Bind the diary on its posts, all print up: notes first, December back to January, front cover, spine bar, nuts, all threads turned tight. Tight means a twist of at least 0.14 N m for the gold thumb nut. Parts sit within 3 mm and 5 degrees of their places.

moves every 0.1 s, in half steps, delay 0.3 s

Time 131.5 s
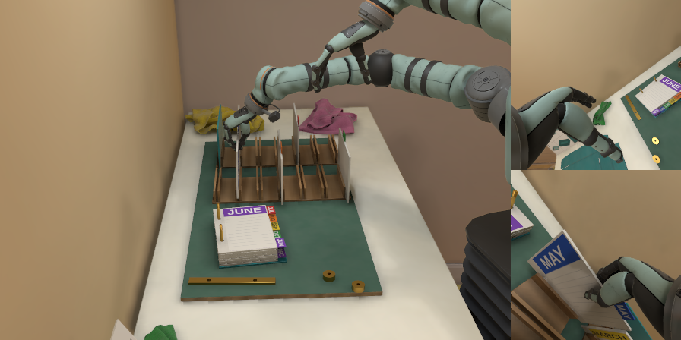C527 R482665621499598517400500498000t513532604i519543604m506543605e577619633 L536593520500600500597500523081t513510603i518411604m503410605e605560465

R503396493504496500500
R508430480514486502500
R511470468521476502500e497484497
R510496463525472502500e500494500 Le496506505
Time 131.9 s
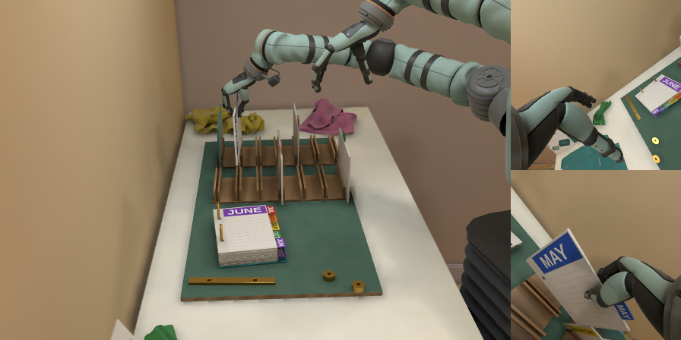C527 R482642621499598517400500498000t513532604i519543605m506542605e576612632 L537593520500600500597500523081t513510603i518411604m503410605e605560465

R511508461525472502500i496483491m497480486
R512512464525474502500
R512516464525472502500
R512514464525472502500
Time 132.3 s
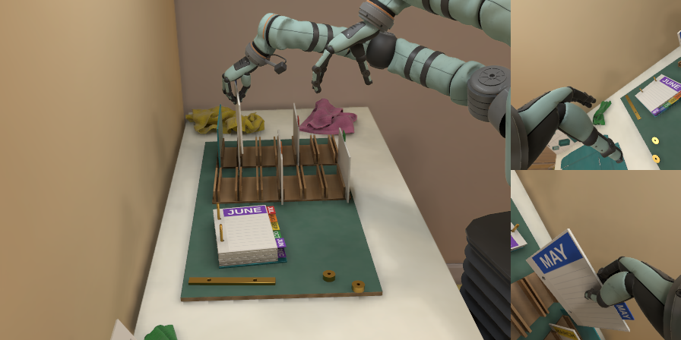C527 R483633616495595531402500482000t513532604i519543605m506542605e576608631 L537593520500600500597500523081t513510603i518411604m503410605e604560465

R512514464525472502500
R512514464525472502500
R512514466525472502500
R512514466525472502500
